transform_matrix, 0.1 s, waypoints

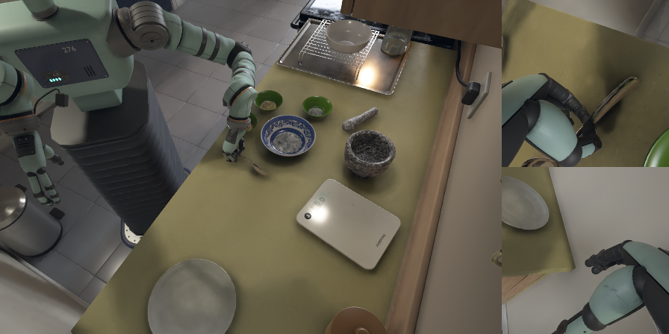R 467 19 235, 0 0 -100, 100 0 0, 81, tips 13 -10 103, 18 89 104, 3 90 105. L 323 417 4, -3 27 -96, -66 72 22, 0, tips 15 -32 91, 16 -42 91, 5 -38 55. Camera 919 364 771, -58 9 -81, 21 98 -5
right matrix: -0.001 1.000 -0.003 0.467 1.000 0.001 -0.002 0.019 -0.002 -0.003 -1.000 0.235; gripper: 0.081; thumb: 0.013 -0.010 0.103; index: 0.018 0.089 0.104; middle: 0.003 0.090 0.105
left matrix: -0.754 -0.656 -0.027 0.323 -0.638 0.722 0.268 0.417 -0.157 0.220 -0.963 0.004; gripper: 0.000; thumb: 0.015 -0.032 0.091; index: 0.016 -0.042 0.091; middle: 0.005 -0.038 0.055

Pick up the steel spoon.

right matrix: 0.000 1.000 -0.002 0.467 1.000 0.000 0.000 0.019 0.000 -0.002 -1.000 0.235
left matrix: -0.744 -0.667 -0.024 0.323 -0.648 0.714 0.266 0.418 -0.160 0.213 -0.964 0.003; gripper: 0.001; thumb: 0.018 -0.052 0.077; index: 0.019 -0.027 0.081; middle: 0.005 -0.037 0.056
